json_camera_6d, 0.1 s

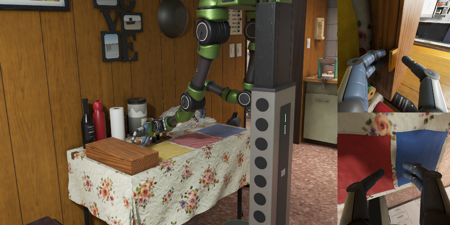R 198 35 2209, 25 87 42, 65 -47 59, 39, tips 0 -29 145, 12 27 147, -12 27 147. L -182 167 1877, -60 64 -48, -38 -76 -53, 35, tips 0 26 146, 12 -25 147, -12 -25 146. Base. Camera 647, -3 -97 -22
{"right": {"position": [0.198, 0.035, 2.209], "rotation": [-0.715, -0.130, 0.687, 0.654, -0.472, 0.591], "gripper": 0.039, "thumb": [0.000, -0.029, 0.145], "index": [0.012, 0.027, 0.147], "middle": [-0.012, 0.027, 0.147]}, "left": {"position": [-0.182, 0.167, 1.877], "rotation": [0.703, 0.134, -0.699, -0.381, -0.758, -0.529], "gripper": 0.035, "thumb": [0.000, 0.026, 0.146], "index": [0.012, -0.025, 0.147], "middle": [-0.012, -0.025, 0.146]}, "base": [0.000, 0.000, 0.000]}

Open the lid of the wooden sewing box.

{"right": {"position": [0.198, 0.035, 2.209], "rotation": [-0.715, -0.130, 0.687, 0.654, -0.472, 0.591], "gripper": 0.040, "thumb": [0.000, -0.029, 0.146], "index": [0.012, 0.028, 0.147], "middle": [-0.012, 0.028, 0.147]}, "left": {"position": [-0.183, 0.168, 1.877], "rotation": [0.702, 0.134, -0.699, -0.382, -0.758, -0.529], "gripper": 0.029, "thumb": [0.000, 0.021, 0.146], "index": [0.012, -0.020, 0.147], "middle": [-0.012, -0.020, 0.146]}, "base": [0.000, 0.000, 0.000]}
